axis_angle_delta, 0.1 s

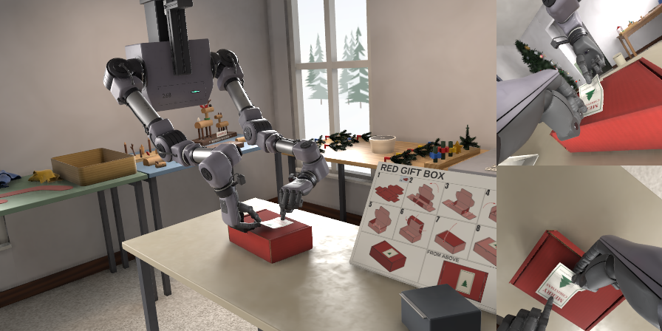R 615 -59 854, 3 85 -53, 7 -53 -85, 0, tips 15 40 124, 21 51 125, 5 50 124, -12 43 56, -28 40 50. L 624 42 847, 16 -47 -87, -28 82 -50, 0, tips 21 -44 80, 20 -46 124, 5 -43 75, -11 -40 66, -27 -37 60. Base. Camera 1779 -820 1366, -82 53 -23, 56 83 -9

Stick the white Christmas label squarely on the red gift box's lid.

right position: 0.0 0.0 0.1; rotation: 0.28 -0.96 0.01 0.1; thumb: 0.2 1.1 -0.4; index: -0.1 -0.8 -0.3; middle: 0.0 -0.5 -0.3; ring: 0.0 0.0 0.0; little: 0.0 -0.1 0.1
left position: 0.0 -1.3 0.3; thumb: 0.0 0.0 0.0; index: 0.0 -0.1 0.1; middle: 0.0 0.0 0.0; ring: 0.0 0.0 0.0; little: 0.0 0.0 0.0
base: 0.0 0.0 0.0
